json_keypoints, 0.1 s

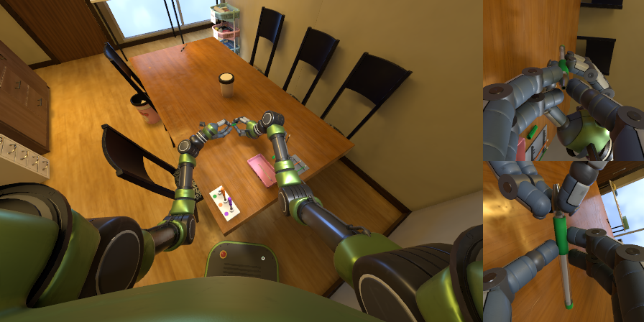R 731 92 122, 55 79 -29, 46 1 89, 5, tips 0 -12 145, 12 10 147, -12 9 146. L 696 125 137, 69 -65 -33, 19 -28 94, 2, tips 0 11 145, 12 -9 147, -12 -6 146. Base. Camera 104 7 741, 54 5 -84, 9 -100 0
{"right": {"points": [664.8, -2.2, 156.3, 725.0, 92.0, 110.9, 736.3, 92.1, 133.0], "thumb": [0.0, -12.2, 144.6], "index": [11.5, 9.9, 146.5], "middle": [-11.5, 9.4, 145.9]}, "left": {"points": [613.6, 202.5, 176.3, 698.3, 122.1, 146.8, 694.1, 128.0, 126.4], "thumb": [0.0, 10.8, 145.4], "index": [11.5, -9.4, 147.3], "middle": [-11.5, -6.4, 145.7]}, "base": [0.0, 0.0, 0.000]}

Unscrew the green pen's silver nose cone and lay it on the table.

{"right": {"points": [664.7, -2.2, 156.2, 726.0, 91.9, 113.0, 735.1, 92.1, 130.8], "thumb": [0.0, 2.8, 137.6], "index": [11.5, -3.6, 140.4], "middle": [-11.5, -2.5, 140.8]}, "left": {"points": [604.8, 210.2, 179.9, 689.4, 130.0, 149.6, 685.5, 135.5, 130.8], "thumb": [0.0, 8.6, 145.0], "index": [11.5, -4.6, 145.4], "middle": [-11.5, -6.2, 145.6]}}
